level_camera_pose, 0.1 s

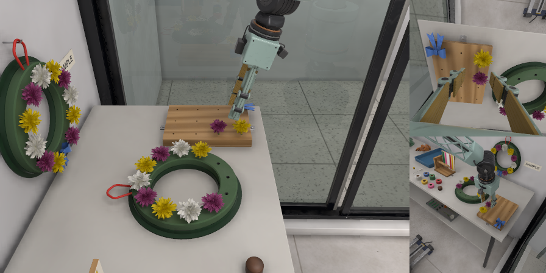R 92 552 885, -28 96 0, -5 -2 -100, 69. Base. Camera 655, 0 61 80, 100 1 0
R523638471472596500495498400069 B500500500

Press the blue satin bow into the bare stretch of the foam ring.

R527638486474597502495500400069
